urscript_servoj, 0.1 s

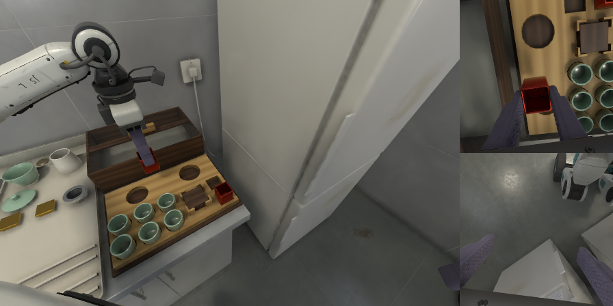R joints 6 109 19 135 121 -93 48, 270 -320 1000, 0 0 -100, 0 100 0, 128. L joints 82 62 -66 108 -88 107 2, 426 318 940, 0 0 -100, -68 -73 0, 39. Torso joints 300. Base. Camera 150 19 1273, 70 17 -69, 23 -97 0
servoj([0.0991, 1.9078, 0.3313, 2.3615, 2.1110, -1.6181, 0.8455]) # right
rq_move(0) # right
servoj([1.4361, 1.0820, -1.1600, 1.8821, -1.5424, 1.8737, 0.0383]) # left
rq_move(177) # left
set_torso([0.300])
set_base([0.000, 0.000, 0.0000])

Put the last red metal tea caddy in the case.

servoj([0.0996, 1.9001, 0.3245, 2.3662, 2.1025, -1.6165, 0.8477]) # right
servoj([1.4635, 0.9540, -1.2339, 1.8711, -1.5564, 1.8287, 0.1513]) # left
rq_move(197) # left
set_torso([0.303])
